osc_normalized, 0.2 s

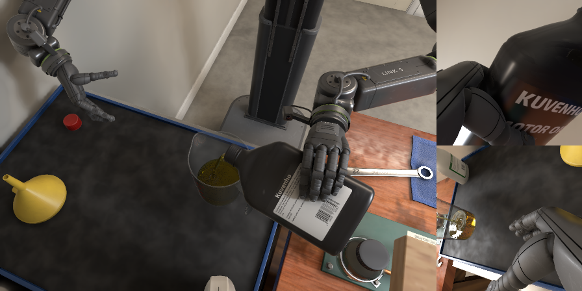R 578 -273 130, -36 89 -26, 79 14 -60, 81, tips 13 -10 103, 18 89 104, 3 90 105, -11 90 102, -24 88 86. L 676 172 211, 88 13 -46, -48 14 -87, 51, tips 13 -1 105, 18 -64 105, 3 -64 105, -11 -65 102, -23 -65 91. Camera 875 108 642, -45 -19 -87, -37 93 -1

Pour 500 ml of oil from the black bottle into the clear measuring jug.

[0.000, 0.000, 0.000, 0.000, 0.000, 0.000, -1.00, 0.000, 0.000, 0.000, 0.000, 0.000, 0.000, 0.000, 0.000, 0.000, 0.000, 0.000, 0.000, 0.000, 0.000, 0.000, 0.001, 0.005, 0.000, 0.011, -0.007, 0.000, 0.12, 0.000, 0.000, 0.000, 0.000, 0.000, 0.000, 0.000, 0.000, 0.000, 0.000, 0.000, 0.000, 0.000, 0.000, 0.000]
